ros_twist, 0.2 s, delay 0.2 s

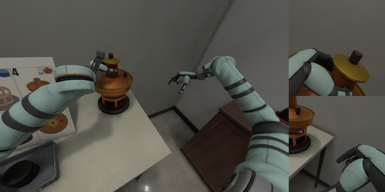R 485 -431 159, -2 47 -88, 100 4 0, 47, tips 13 -1 105, 13 79 106, 6 37 62. L 633 -148 222, 35 -87 -34, -93 -37 0, 44, tips 13 -10 104, 19 -66 106, 2 -67 105. Base. Head -32 26. Camera 235 -51 425, 60 -47 -65, -50 -85 16

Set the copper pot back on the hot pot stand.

right_twist: {linear: {x: 0.000, y: 0.000, z: 0.000}, angular: {x: 0.00, y: 0.00, z: 0.00}}
right_gripper: {position: 0.047}
right_thumb: {thumb_x: 0.000, thumb_y: 0.000, thumb_z: 0.000}
right_index: {index_x: 0.000, index_y: 0.000, index_z: 0.000}
right_middle: {middle_x: 0.000, middle_y: 0.000, middle_z: 0.000}
left_twist: {linear: {x: 0.001, y: -0.002, z: -0.032}, angular: {x: 0.00, y: 0.00, z: 0.00}}
left_gripper: {position: 0.029}
left_thumb: {thumb_x: 0.000, thumb_y: 0.000, thumb_z: 0.000}
left_index: {index_x: 0.000, index_y: 0.000, index_z: 0.000}
left_middle: {middle_x: 0.000, middle_y: 0.000, middle_z: 0.000}
cmd_vel: {linear: {x: 0.000, y: 0.000}, angular: {z: 0.00}}
head: {pan: 0.00, tilt: 0.00}
